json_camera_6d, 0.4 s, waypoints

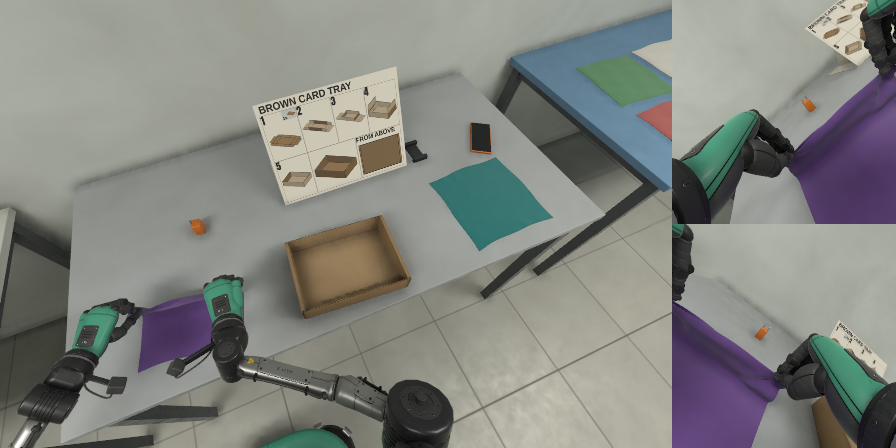R -270 162 752, -15 4 99, -34 -94 -1, 0, tips 12 46 121, 21 44 123, 2 51 128, -12 47 122, -28 49 109. L -475 209 737, 4 1 100, 1 100 -1, 0, tips 15 -38 124, 21 -50 126, 5 -49 126, -13 -47 121, -28 -49 109. Base. Camera 1601, -4 -51 -86
{"right": {"position": [-0.270, 0.162, 0.752], "rotation": [-0.927, 0.340, -0.159, -0.343, -0.939, -0.013], "gripper": 0.000, "thumb": [0.012, 0.046, 0.121], "index": [0.021, 0.044, 0.123], "middle": [0.002, 0.051, 0.128], "ring": [-0.012, 0.047, 0.122], "little": [-0.028, 0.049, 0.109]}, "left": {"position": [-0.475, 0.209, 0.737], "rotation": [0.999, -0.010, -0.040, 0.009, 1.000, -0.009], "gripper": 0.000, "thumb": [0.015, -0.038, 0.124], "index": [0.021, -0.050, 0.126], "middle": [0.005, -0.049, 0.126], "ring": [-0.013, -0.047, 0.121], "little": [-0.028, -0.049, 0.109]}, "base": [0.000, 0.000, 0.000]}

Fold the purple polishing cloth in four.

{"right": {"position": [-0.266, 0.181, 0.753], "rotation": [-0.927, 0.341, -0.158, -0.330, -0.940, -0.090], "gripper": 0.000, "thumb": [0.020, 0.078, 0.100], "index": [0.018, 0.024, 0.111], "middle": [0.006, 0.035, 0.118], "ring": [-0.012, 0.047, 0.122], "little": [-0.028, 0.049, 0.109]}, "left": {"position": [-0.471, 0.227, 0.736], "rotation": [0.999, -0.024, -0.038, 0.027, 0.997, 0.068], "gripper": 0.000, "thumb": [0.022, -0.080, 0.098], "index": [0.018, -0.025, 0.112], "middle": [0.005, -0.035, 0.117], "ring": [-0.013, -0.046, 0.121], "little": [-0.028, -0.049, 0.109]}, "base": [0.000, 0.000, 0.000]}
